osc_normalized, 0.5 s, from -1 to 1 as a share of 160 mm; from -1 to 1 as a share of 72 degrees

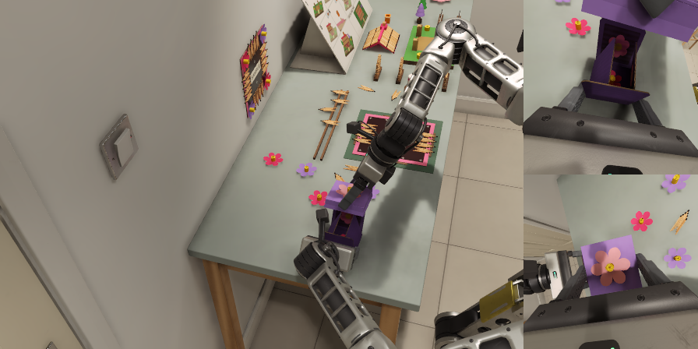R 438 -155 125, 48 13 -87, -18 -95 -24, 86. L 457 -75 23, -16 -72 -67, -98 20 1, 76. Base. Camera 381 715 1056, 20 -68 -70, -97 -21 -8

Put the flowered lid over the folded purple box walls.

[0.009, 0.012, -0.159, 0.005, -0.004, 0.000, -0.55, 0.000, 0.000, 0.000, 0.000, 0.000, 0.000, -0.35, 0.000, 0.000, 0.000]
